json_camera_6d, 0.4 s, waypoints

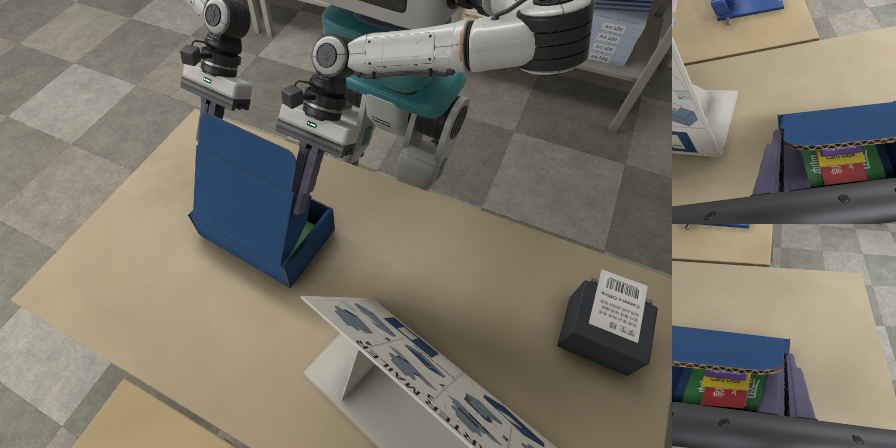R -256 -127 875, -27 87 41, -83 -43 37, 2. L -69 -33 799, -27 87 41, -85 -41 32, 2. Base. Camera 823, -6 -55 -83
{"right": {"position": [-0.256, -0.127, 0.875], "rotation": [-0.494, 0.237, -0.837, -0.826, -0.430, 0.365], "gripper": 0.002}, "left": {"position": [-0.069, -0.033, 0.799], "rotation": [-0.445, 0.263, -0.856, -0.854, -0.413, 0.317], "gripper": 0.002}, "base": [0.000, 0.000, 0.000]}

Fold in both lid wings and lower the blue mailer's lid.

{"right": {"position": [-0.242, -0.133, 0.905], "rotation": [-0.421, 0.022, -0.907, -0.826, -0.423, 0.374], "gripper": 0.000}, "left": {"position": [-0.054, -0.037, 0.828], "rotation": [-0.355, 0.053, -0.933, -0.857, -0.417, 0.303], "gripper": 0.000}, "base": [0.000, 0.000, 0.000]}
